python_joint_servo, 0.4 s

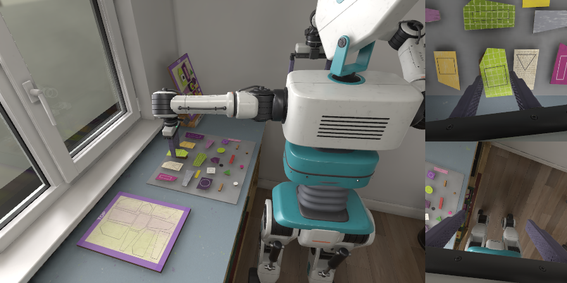R joints 117 6 -85 87 -63 98 -95, 371 40 1151, 0 0 -100, 0 -100 0, 128. L joints 74 99 -103 86 -85 61 -106, 274 636 817, 0 0 -100, -100 4 0, 56. Torso joints 390. Base. Camera -673 280 1590, 80 14 -59, 14 -99 -4
right.servo_j([2.048, 0.102, -1.488, 1.524, -1.098, 1.711, -1.664])
right.gripper.move(0.128)
left.servo_j([1.297, 1.721, -1.802, 1.496, -1.484, 1.073, -1.859])
left.gripper.move(0.056)
torso.move(0.390)
base.move(0.000, 0.000, 0.000)

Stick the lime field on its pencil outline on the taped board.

right.servo_j([2.049, 0.102, -1.487, 1.523, -1.097, 1.712, -1.664])
left.servo_j([1.338, 1.888, -1.869, 1.555, -1.479, 1.060, -1.537])
left.gripper.move(0.052)
